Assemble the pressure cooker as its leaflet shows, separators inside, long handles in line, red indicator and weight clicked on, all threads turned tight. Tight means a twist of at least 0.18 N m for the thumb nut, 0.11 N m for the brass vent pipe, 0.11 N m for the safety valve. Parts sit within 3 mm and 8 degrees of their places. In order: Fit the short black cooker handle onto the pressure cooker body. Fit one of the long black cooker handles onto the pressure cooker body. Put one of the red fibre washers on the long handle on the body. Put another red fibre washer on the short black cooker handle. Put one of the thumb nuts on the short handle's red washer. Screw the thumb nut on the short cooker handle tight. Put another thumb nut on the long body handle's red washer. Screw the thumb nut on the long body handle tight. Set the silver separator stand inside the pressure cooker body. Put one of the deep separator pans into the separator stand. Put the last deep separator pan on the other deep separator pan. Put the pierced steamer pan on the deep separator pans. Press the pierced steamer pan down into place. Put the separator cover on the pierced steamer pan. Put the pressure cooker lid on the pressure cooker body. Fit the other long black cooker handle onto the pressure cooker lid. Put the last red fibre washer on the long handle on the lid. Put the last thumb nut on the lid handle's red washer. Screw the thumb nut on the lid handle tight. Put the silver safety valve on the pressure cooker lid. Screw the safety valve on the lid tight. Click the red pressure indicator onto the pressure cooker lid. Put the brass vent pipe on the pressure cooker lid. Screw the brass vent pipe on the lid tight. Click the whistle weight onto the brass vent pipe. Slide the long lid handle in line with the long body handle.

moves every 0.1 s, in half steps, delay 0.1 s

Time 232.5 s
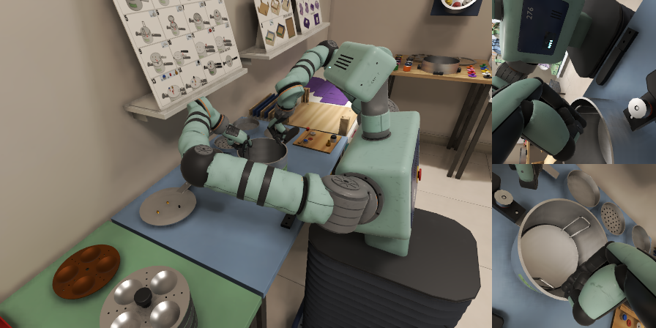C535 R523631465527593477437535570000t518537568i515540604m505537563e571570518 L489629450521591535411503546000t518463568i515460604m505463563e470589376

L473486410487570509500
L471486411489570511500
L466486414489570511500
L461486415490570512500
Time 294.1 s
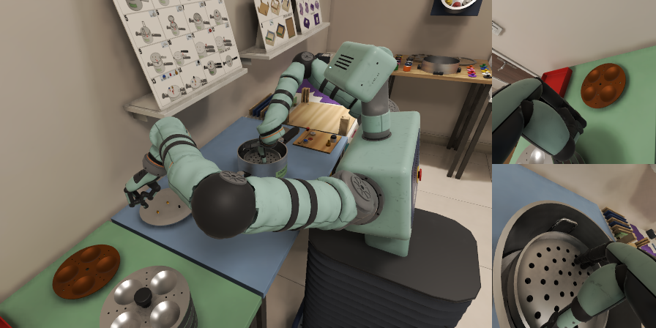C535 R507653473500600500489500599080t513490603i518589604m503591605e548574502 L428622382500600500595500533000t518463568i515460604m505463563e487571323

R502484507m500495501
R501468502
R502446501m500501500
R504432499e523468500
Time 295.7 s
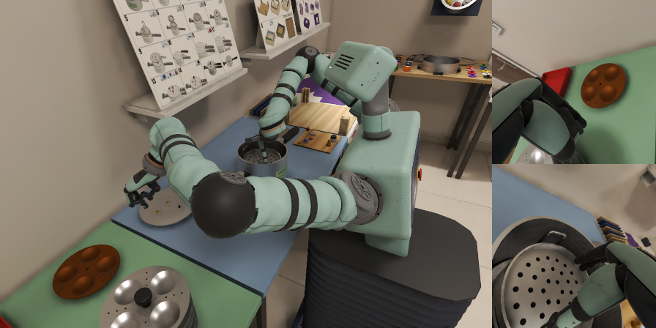C535 R507648474500600505485495599080t513489603i518589604m503589606e549571501 L428622382500600500595500533000t518463568i515460604m505463563e487571323

R504526499
R503514497
R503502497
R504498495
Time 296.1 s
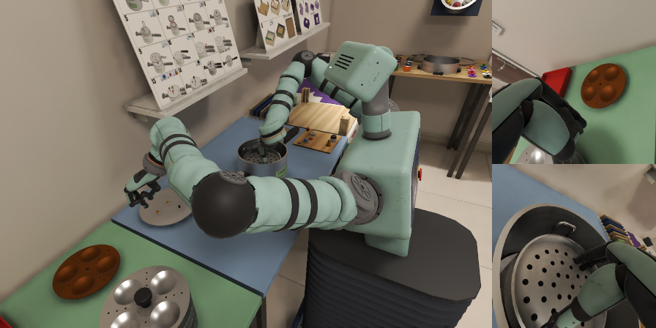C535 R507652474500600505485495599080t513489603i518589604m503589606e548573501 L428622382500600500595500533000t518463568i515460604m505463563e487571323

R504498495
R504496495
R504496495
hold
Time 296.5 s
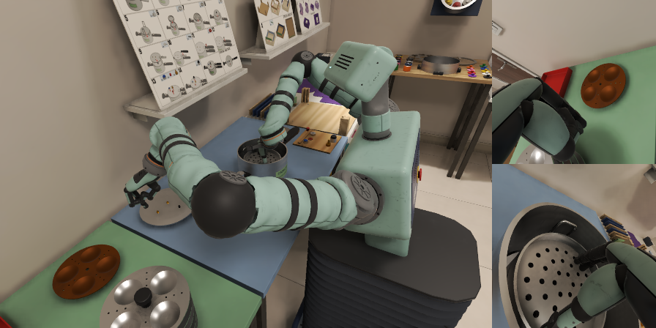C535 R507652472500600505485495599080t513490603i518589604m503589606e547573500 L428622382500600500595500533000t518463568i515460604m505463563e487571323

hold
hold
R503498503499494502500
R503498505499488502500
R503500505500482500500
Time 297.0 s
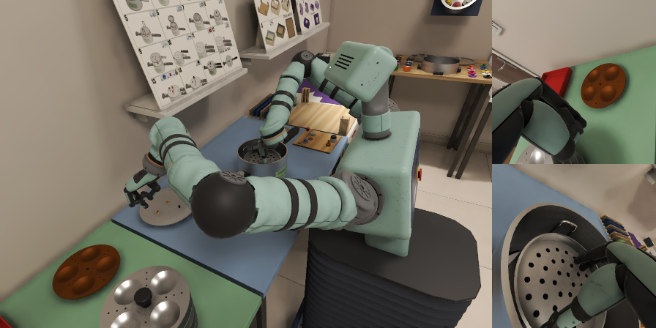C535 R507652473499600505482495598080t513490603i518589604m503589606e548573501 L428622382500600500595500533000t518463568i515460604m505463563e487571323

R505500504500478500500
R506500502500476500500
R504498499500478500500
R505498497500488500500
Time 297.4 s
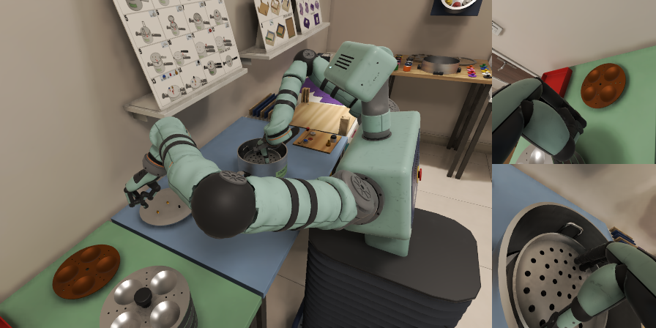C535 R507653473498600505466495594080t513490603i518589604m503589606e550572503 L428622382500600500595500533000t518463568i515460604m505463563e487571323

R505498497500496500500
R503496497
hold
R504494499
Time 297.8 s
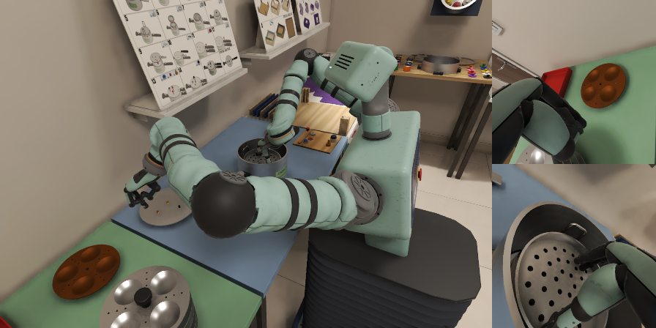C535 R508653472498600505462495593080t512490603i518589604m503589606e550572503 L428622382500600500595500533000t518463568i515460604m505463563e487571323

R504494499
R504494499
R502494499
R502494499
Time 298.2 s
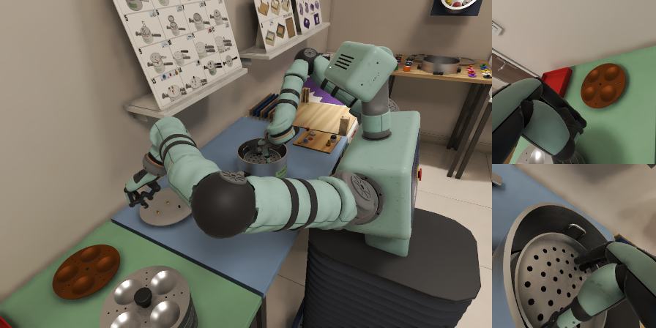C535 R508652472498600505463495593080t512490604i518589604m503589606e550572503 L428622382500600500595500533000t518463568i515460604m505463563e487571323

Rt501498499
R504496499
hold
Rt500497499
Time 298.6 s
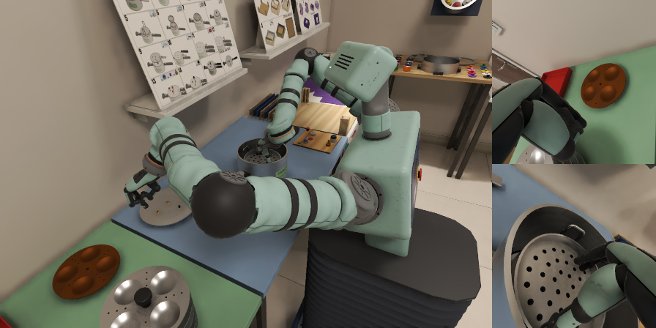C535 R508651472498600505463495593080t513490603i518589604m503589606e550571503 L428622382500600500595500533000t518463568i515460604m505463563e487571323

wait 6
Rt500499499
hold
Rt500500499
Rt501501500
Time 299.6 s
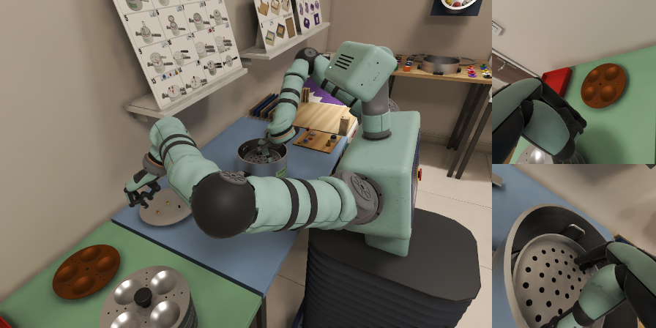C535 R508651472498600505463495593080t513490602i518589604m503589606e550571503 L428622382500600500595500533000t518463568i515460604m505463563e487571323

Rt501502501
Rt500501501
hold
Rt499499500
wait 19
R502496501
R502492507
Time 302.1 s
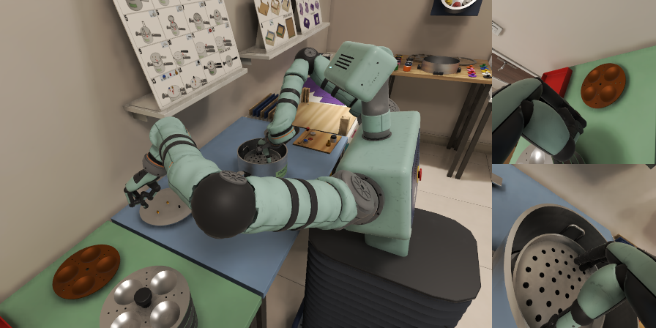C535 R508651472498600505463495593080t513490603i518589604m503589606e551571503 L428622382500600500595500533000t518463568i515460604m505463563e487571323

R501484513
R500474515500502500500
R501464513498506499500
R500460508496514499500e515488506
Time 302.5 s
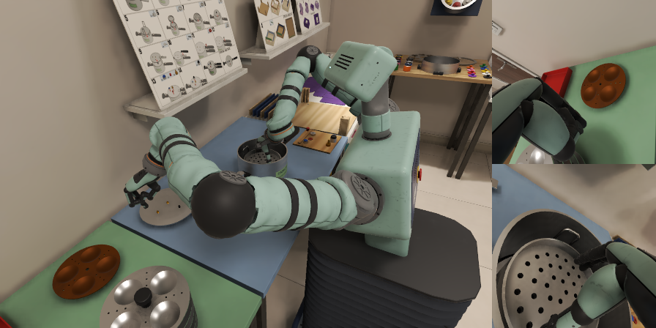C535 R507648474498600505464495593080t513490603i518589604m503589606e554568504 L428622382500600500595500533000t518463568i515460604m505463563e487571323

R501460504496522499500e508492502
R501462502494526498500
R502466501494526498500
R504478501498516499500
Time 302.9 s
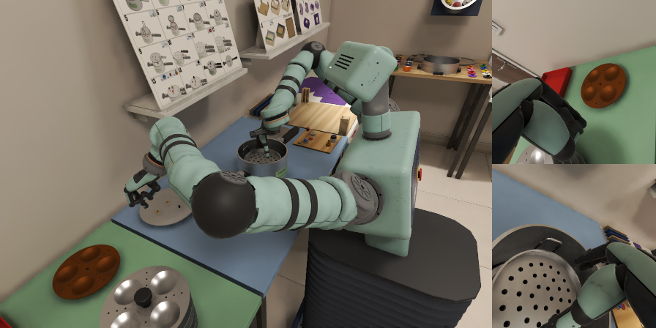C535 R507639475500600501480500598080t513490603i518589604m504589606e556566504 L428622382500600500595500533000t518463568i515460604m505463563e487571323

hold
R502498501
hold
hold
hold
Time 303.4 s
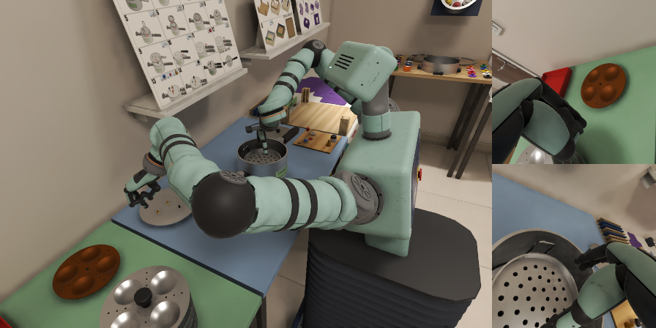C535 R507638475500600500484500599080t513489603i518589604m504589606e556566503 L428622382500600500595500533000t518463568i515460604m505463563e487571323

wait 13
Rt500498500i500503499m500501499
Rt500492497i500509496m500506497
Rt498486492i500516490m500513493
Rt500483488i500516488m500519488
Rt499486489i500513490m500513490
Rt499492492i500509491m500510491
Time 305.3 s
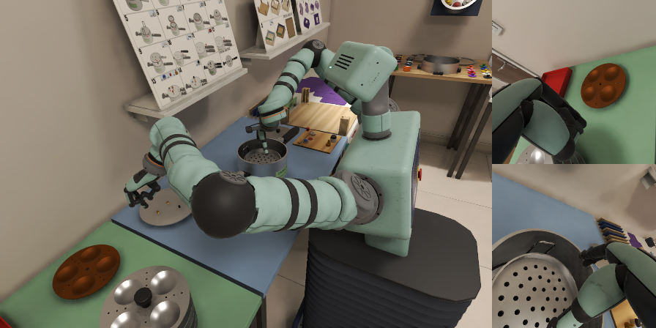C535 R507638475500600500484500599080t512474595i518604596m503603597e556566503 L428622382500600500595500533000t518463568i515460604m505463563e487571323

Ri500504495
hold
Rt502501501i500497503m500499502
Rt502506506i500491507m500493507
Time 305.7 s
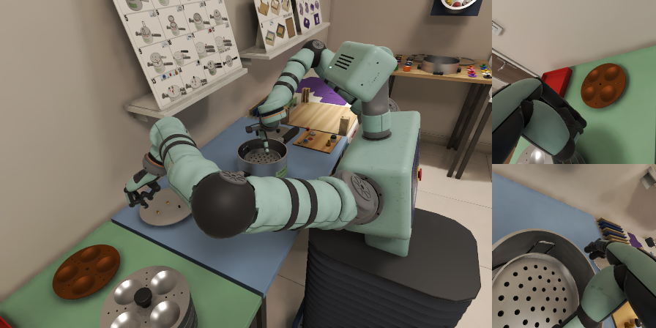C535 R507638475500600500484500599080t511469589i518610590m503610591e556566503 L428622382500600500595500533000t518463568i515460604m505463563e487571323

Rt502511509i500489509m500489509
Rt501511508i500487509m500487509
Ri500488508m500487508
Rt500505503i500494504m500494504
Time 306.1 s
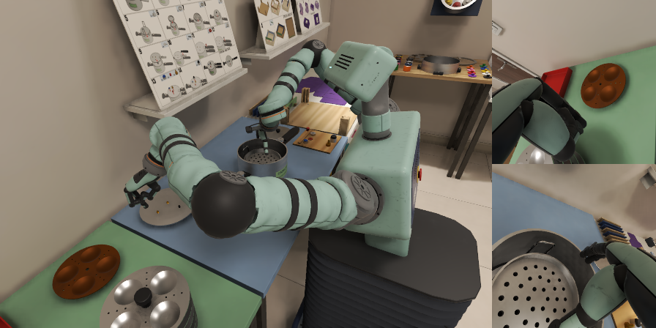C535 R507638475500600500484500599080t513479597i518598599m503599600e556566503 L428622382500600500595500533000t518463568i515460604m505463563e487571323

Rt500504502i500495503m500495503
Rt500504502
Rt500504502i500497501
Rt500505501i500491503m500495501
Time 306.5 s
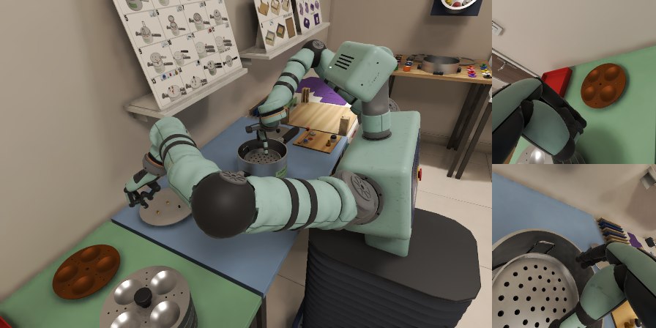C535 R507638475500600500484500599080t513485601i518592603m503592604e556566503 L428622382500600500595500533000t518463568i515460604m505463563e487571323

Rt500497499i500499500m500499500
Rt500502501i500499500m500499500
R504498501t500500501i500504499m500502500
R504516501498500501500
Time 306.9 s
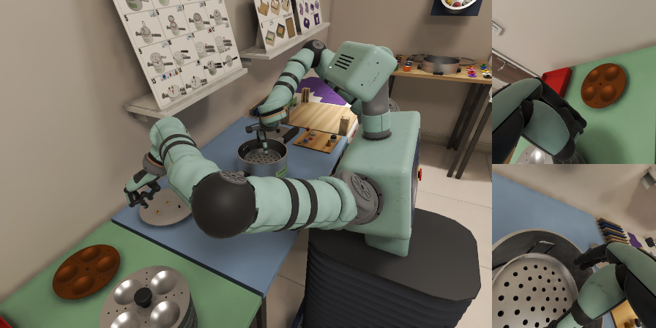C535 R507638475500600500484500599080t513486601i518589604m504590605e556566503 L428622382500600500595500533000t518463568i515460604m505463563e487571323

R502538501
R502548501
R502550501498500499500
R504538501
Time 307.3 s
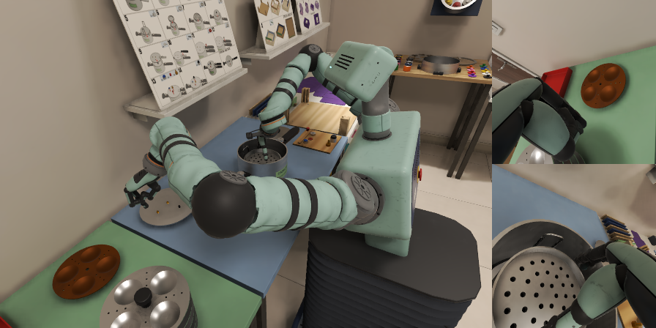C535 R507647475500600499484501599080t513487602i518591603m503592605e552572505 L428622382500600500595500533000t518463568i515460604m505463563e487571323

R504520501
R504512501
R504512501i500501499m500501499
R502508501t500494497i500507496m500506496
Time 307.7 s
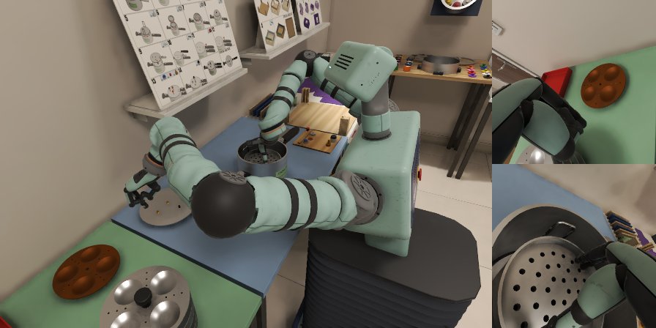C535 R507652475500600499484501599080t513487602i518591604m503592605e550575505 L428622382500600500595500533000t518463568i515460604m505463563e487571323

R502506501498500499500t499489494i500512492m500511493
R502504501496500501500t500485490i500515490m500515489
R501502502496500501500t498487490i500515489
R502502501496500499500t499490491i500510491m500512491
